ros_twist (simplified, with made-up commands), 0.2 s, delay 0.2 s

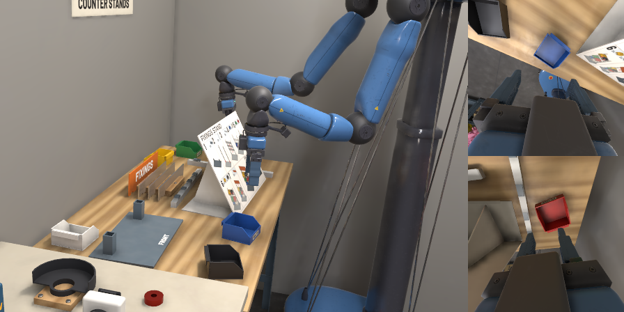R 493 -396 169, -22 1 -98, -15 -99 2, 46. L 473 270 203, 0 0 -100, 0 -100 0, 94. Base. Camera 641 1635 695, -8 -95 -30, -100 6 8

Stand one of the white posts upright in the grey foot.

right_twist: {linear: {x: 0.000, y: 0.000, z: 0.000}, angular: {x: 0.00, y: 0.00, z: 0.00}}
right_gripper: {position: 0.046}
left_twist: {linear: {x: 0.000, y: 0.000, z: 0.000}, angular: {x: 0.00, y: 0.00, z: 0.00}}
left_gripper: {position: 0.094}
cmd_vel: {linear: {x: 0.150, y: -0.040}, angular: {z: 0.00}}
